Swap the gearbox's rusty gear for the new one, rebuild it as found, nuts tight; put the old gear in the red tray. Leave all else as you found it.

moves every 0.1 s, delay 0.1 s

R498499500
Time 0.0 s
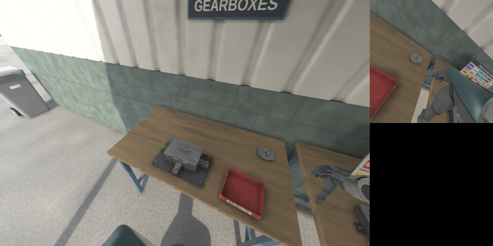C541 R622622298499600501555500584096t515488623i521606624m504606625r487607622l472604602e607600198 E533541

B501503501
B505512505
R498500500 B510525511
B514538517
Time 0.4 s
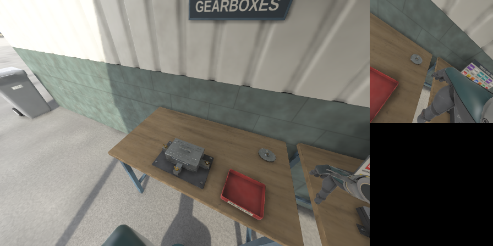C541 R621622299499600501555500584096t515488623i521606624m504606625r487607622l472604602e606600201 E533541

B517548521
B520554524
B521558525
B522560526
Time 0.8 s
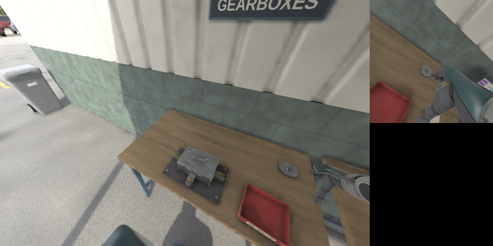C541 R621622299499600500555500584096t515488623i521606624m504606625r487607622l472604602e607600199 E533541

B521559525
B520555524
B517549522
B515540518
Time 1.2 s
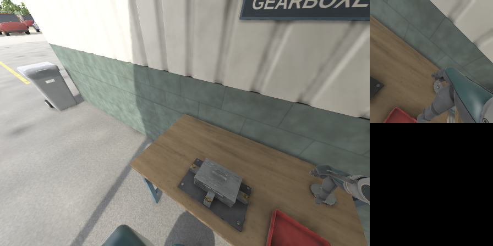C541 R622622297499600500555500584096t515488623i521606624m504606625r487607622l472604602e609600194 E533541

B511529513
B507517507
hold
hold
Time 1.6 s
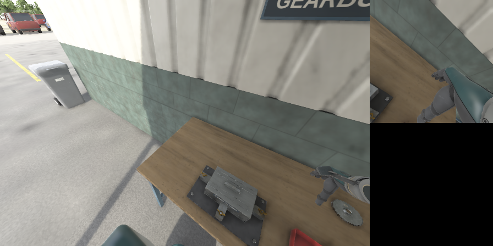C541 R623621297499600500555500584096t515488623i521606624m504606625r487607622l472604602e608599196 E533541

hold
hold
hold
hold
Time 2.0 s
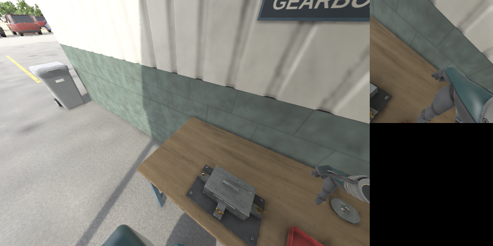C541 R622622298499600501555500584096t515488623i521606624m504606625r487607622l472604602e607600199 E533541

hold
hold
hold
hold
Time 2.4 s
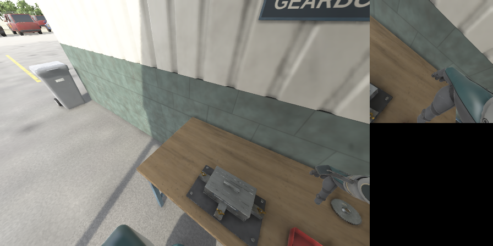C541 R622622298499600501555500584096t515488623i521606624m504606625r487607622l472604602e607600198 E533541

E496501
E477503
E446508
E412513
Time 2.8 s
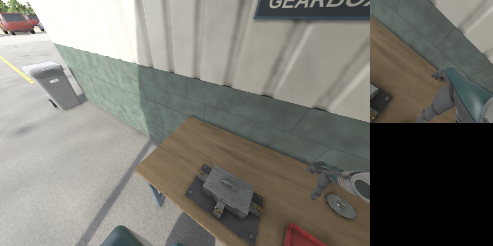C542 R616621308499600500548500588096t515488623i521606624m504606625r487607622l472604602e609600207 E528542

E388516
E380517
E391515
E420511
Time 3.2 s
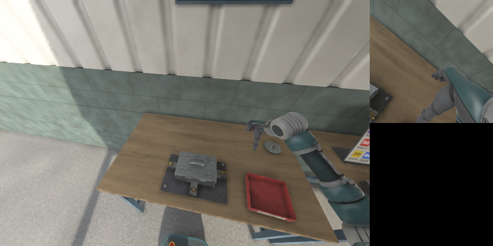C546 R566620353499600500502500600096t515488623i521606624m504606625r487607622l472604602e607598261 E501546

hold
hold
hold
hold
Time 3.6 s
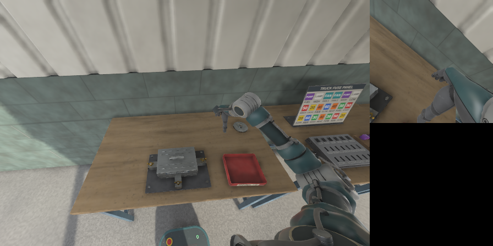C547 R546619362499600500486500599096t515488623i521606624m504606625r487607622l472604602e600598278 E492547

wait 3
Rm500499500
Ri498500500m500488501r500494501l500499500
Ri496500500m500457488r500467498l502482507
Ri495500500m502442464r502438474l505451500
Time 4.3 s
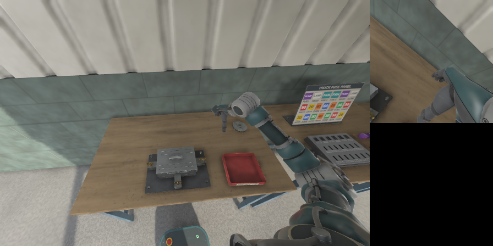C547 R545619363499600500486500599094t515488623i519606624m504589625r487596623l472600604e600598278 E492547

Rm502456455r502445453l507438474
Ri498500500m502480465r503469452l505456455
Rl503484459
Rm500498493r500499491l500499480
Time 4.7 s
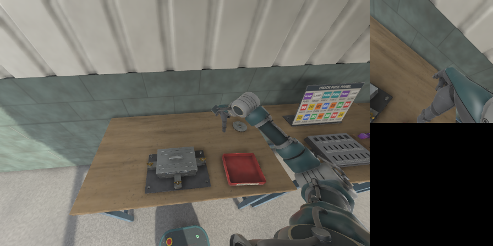C547 R545619363499600500486500599071t515488623i516605624m506543578r490539571l478538564e600598278 E492547

Rm500500496r501500497l500501494
R496502495t500505501i500495501r500501496l500501497
R491508487t500510501i500490501r500501496
R486518479t500512501i500489501
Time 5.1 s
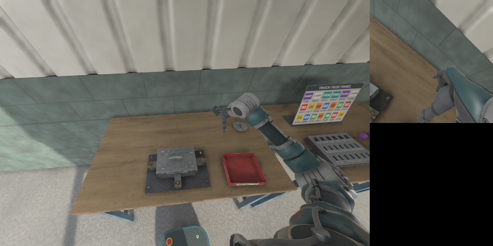C547 R543622359499600500486500599060t515495624i516597625m506544575r490540567l478539559e601598276 E492547

R481529473500499500500t500513500i500487500l501500500
R479536470t500512500i500487500
R479539469500499499500t500513500i500487500
R479541470t500503500i500497500
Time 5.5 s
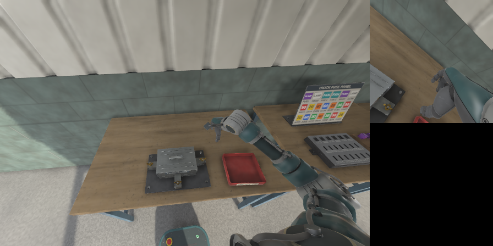C547 R536636349500600500485500599040t515508624i516583625m506544575r490540566l479539559e601604269 E492547

R480542471t500512500i500489500m500500498r500500499l500500499
R481542472500499500500t500501500i500498500m500500499r500500499l500499500
R482542472t500503500i500495500r500499500
R484539476t500501500i500497500r500500501l500500501
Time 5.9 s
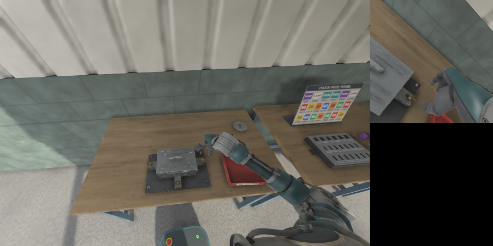C547 R528654337500600500484500599032t515514624i516578625m506544574r490540566l479539559e598612261 E492547

R488533482t501520497i502479496m500500499r500500498l500501499
R492522489t500501500i499500500m500500501r500501500l500501500
R496510495t500498500
Rr500500501
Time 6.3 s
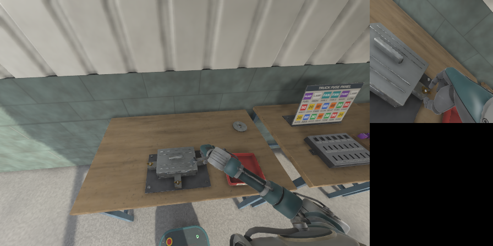C547 R525664332500600500484500599025t515518624i515574625m506544574r490541566l478540559e595617256 E492547

hold
Ri500501500
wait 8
R499499498
hold
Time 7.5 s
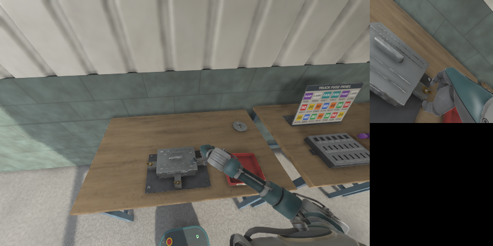C547 R525664332500600500484500599028t515517624i515576625m506544575r490540566l478540559e595617256 E492547

hold
hold
R496507499
R494514499
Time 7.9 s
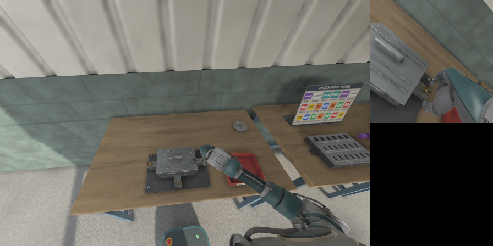C547 R524665332500600500484500599028t515517624i515576625m506544575r490540566l478540559e594617256 E492547

R495516498
R498514498
R497509495501499500500
R495503492
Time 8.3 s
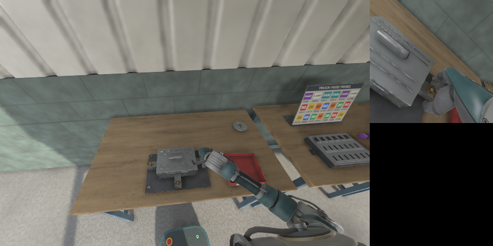C547 R523671331500600500483500599028t515517624i515576625m506544575r490540566l478540559e593619254 E492547

R495500490
R497499489
R498500488
R500500487i501495500
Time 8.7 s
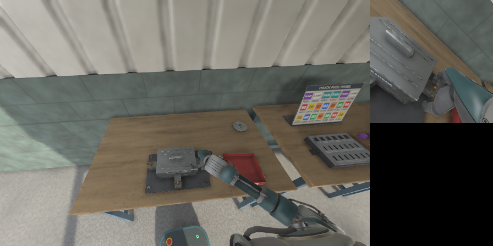C547 R522671327500600500483500599030t515517624i515580625m506544575r490540566l478540559e593620252 E492547

R505500487i501494500e510492494
R510499488
R514499492i500494499
R515499499
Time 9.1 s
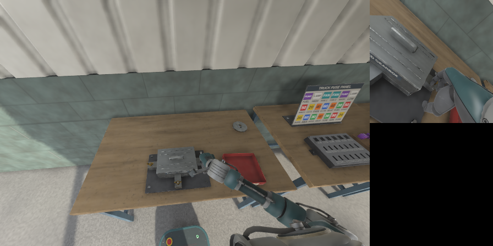C547 R526671323500600500483500599028t515517624i516575625m506544575r490540566l478540559e598616249 E492547

R514499506
R512499511
R507499514i499501500
R502500516i499503501
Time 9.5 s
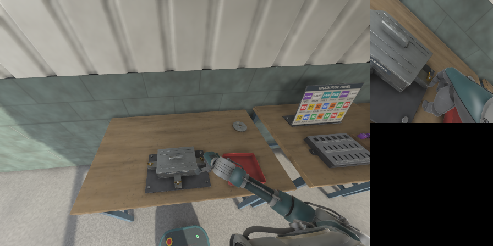C547 R531671327500600500483500599026t515517624i516571624m506544575r490540566l478540559e600613251 E492547

R495500516i498504501
R489500513i498506501
R484500508i499507501
R482500501i499507500
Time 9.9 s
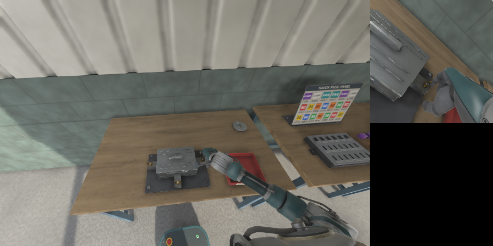C547 R528671333500600500483500599027t515517624i514574625m506544574r490540566l478540559e596616254 E492547

R482499494500500500500
R483498488i500503500
R488499484
R493499482i502498500
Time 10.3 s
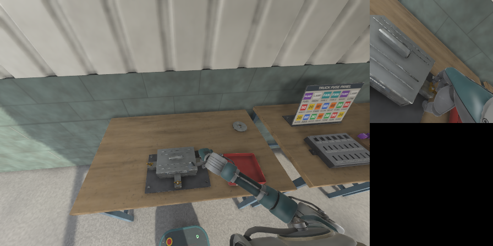C547 R522671329500600500484500599031t515517624i513582625m506544575r490540566l478540559e593619253 E492547

R499499481i502495500
R506500482i502493500
R511500488i502491500
R515500495i501491500e516486497
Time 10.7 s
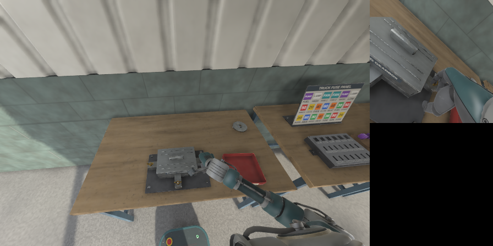C547 R525671324500600500483500599030t515517624i516580626m506544575r490540566l478540559e597617249 E492547

R515499502i500493499
R513499508
R509499512
R505500515i499501500
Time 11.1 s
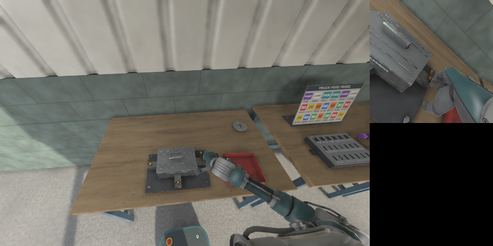C547 R530670326500600500483500599026t515517624i517571625m506544575r490540566l478540559e600613251 E492547

R499500516i498503501
R493500515i498505501
R487500510i498507501
R482500505i499508501
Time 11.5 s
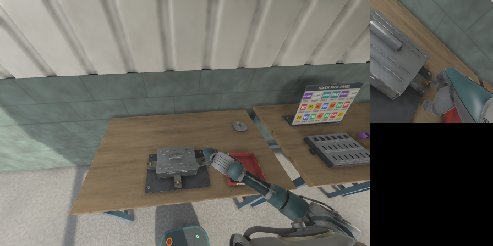C547 R529670332500600500484500599026t515517624i515571625m506544574r490540566l478540559e597615255 E492547

R481499498i499507500
R482499491i500505500
R485499486
R490499482
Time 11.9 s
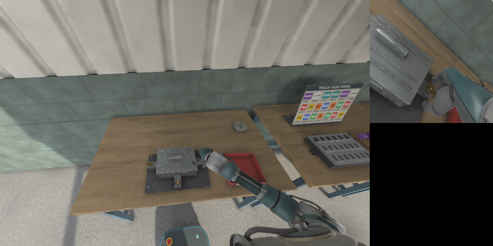C547 R523670330500600500484500599031t515517624i513581625m506544575r490540566l478540559e593619254 E492547

R496499481i502497500
R502500481i502494500
R509500485i502492500
R514500491i501491500
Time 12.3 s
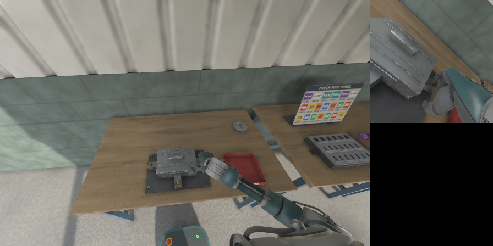C547 R524670324500600500483500599031t515517624i515581626m506544575r490540566l478540559e596617250 E492547

R514499500i500492500
R513499506i500495500
R508499506
Ri499499499
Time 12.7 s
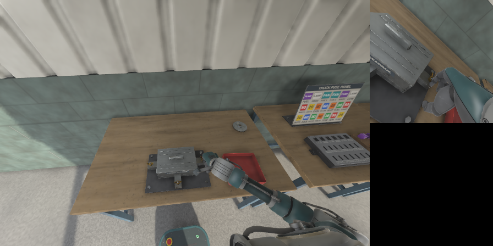C547 R529670325500600500483500599026t515517624i516572626m506544575r490540566l478540559e600614250 E492547

Ri499501499
R499500499i498503500
R499500500
R503500504i498505501
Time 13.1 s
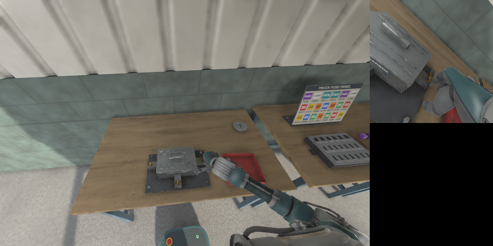C547 R529670325500600500483500599026t515517624i515572625m506544575r490540566l478540559e600614250 E492547

R505500510
R503500515i499506500
R497499516
R489499513i499506500e492505512
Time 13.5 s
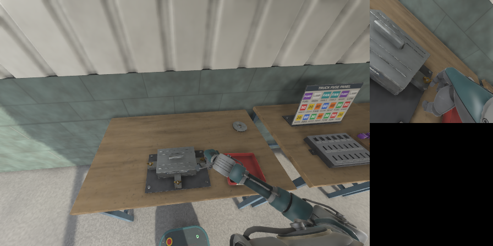C547 R530670331500600500483500599027t515517624i515573625m506544575r490540566l478540559e598614253 E492547

R484499509i499507500
R482500501
R482499494
R484499488
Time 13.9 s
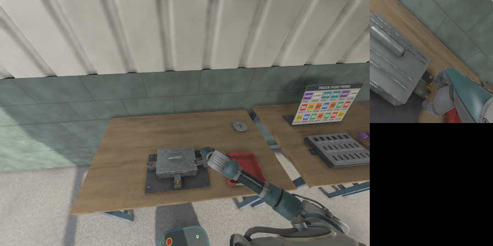C547 R524670331500600500484500599030t515517624i513581625m506544575r490540566l478540559e594618255 E492547

R488499485i501499501
R494499482i502497501
R499500481i502494501
R506500484i502494500
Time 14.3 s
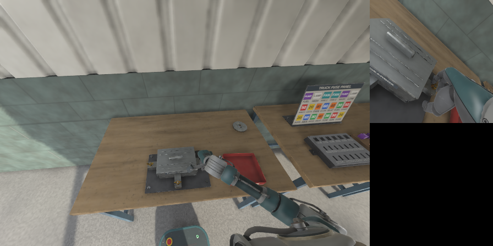C547 R523670325500600500484500599029t515517624i515579626m506544575r490540566l478540559e594618252 E492547

R512499490i500497499
R515499497
R515500503
R512500508
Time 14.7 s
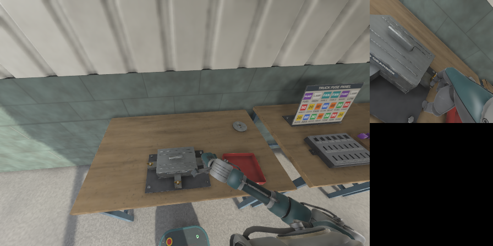C547 R528670324500600500484500599028t515517624i515577625m506544575r490540566l478540559e599614250 E492547

R508499511
R503499512
R499500512
R494500510
